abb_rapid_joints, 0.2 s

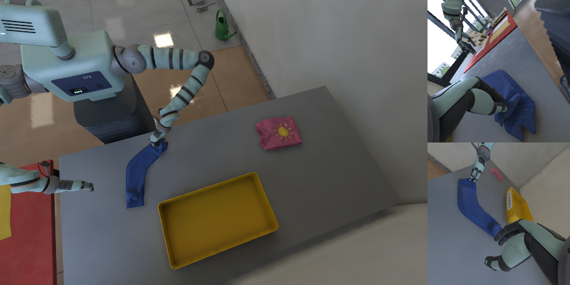R joints 98 64 -94 103 123 -41 -11, 513 -106 133, 0 1 -100, 34 94 1, 34, tips 12 16 104, 18 62 105, 4 63 105. L joints 36 88 -50 134 87 -38 3, 360 217 49, 2 -5 -100, -47 88 -5, 0, tips 13 -35 105, 18 -45 106, 3 -44 107. Torso joints 215. Base. Camera 811 331 998, -36 16 -92, 31 95 4
T_ROB_R: MoveAbsJ [98.3,64.0,-93.9,102.8,122.5,-41.4,-11.4], vmax, fine, tool0;
T_ROB_R: g_MoveTo 33.7;
T_ROB_R: Set_thumb [12.3,16.1,104.2];
T_ROB_R: Set_index [17.9,62.0,105.1];
T_ROB_R: Set_middle [3.6,62.7,105.1];
T_ROB_L: MoveAbsJ [35.8,88.5,-50.0,134.1,86.7,-37.7,2.7], vmax, fine, tool0;
T_ROB_L: g_MoveTo 0.0;
T_ROB_L: Set_thumb [12.7,-35.4,105.3];
T_ROB_L: Set_index [18.0,-45.3,106.3];
T_ROB_L: Set_middle [2.9,-43.6,106.8];
Set_torso [215.0];
Set_base [0.0,0.0,0.0];

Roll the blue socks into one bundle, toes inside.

T_ROB_R: MoveAbsJ [98.3,64.0,-93.9,102.8,122.5,-41.4,-11.5], vmax, fine, tool0;
T_ROB_R: g_MoveTo 33.9;
T_ROB_R: Set_thumb [12.4,15.8,104.2];
T_ROB_R: Set_index [17.9,61.2,105.1];
T_ROB_R: Set_middle [3.6,62.7,105.0];
T_ROB_L: MoveAbsJ [35.7,88.4,-50.0,133.9,86.9,-37.6,2.3], vmax, fine, tool0;
T_ROB_L: Set_thumb [14.1,-54.8,97.4];
T_ROB_L: Set_index [16.2,-29.9,99.6];
T_ROB_L: Set_middle [3.9,-34.9,102.3];
